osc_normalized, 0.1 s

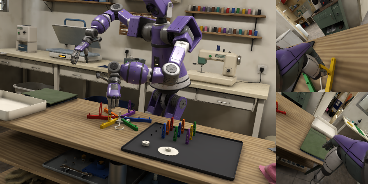R 371 -389 222, 0 0 -100, 95 30 0, 96, tips 15 -12 123, 21 106 124, 4 106 125, -13 107 122. L 535 229 73, 4 4 -100, -49 -87 -5, 2, tips 14 -34 124, 16 -58 126, 7 -45 64, -10 -38 59. Base. Camera 1321 1367 489, -63 -75 -22, -78 62 9

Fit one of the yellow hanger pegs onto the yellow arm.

[0.000, 0.000, 0.000, 0.000, 0.000, 0.000, -1.00, 0.000, 0.000, 0.000, 0.000, 0.000, 0.000, 0.000, 0.000, 0.000, 0.000, 0.000, 0.000, -0.007, -0.002, 0.004, 0.000, 0.000, 0.000, 0.93, 0.000, 0.012, -0.004, -0.001, -0.015, -0.003, 0.000, 0.000, 0.000, 0.000, 0.000, 0.000, 0.000, 0.000, 0.000]
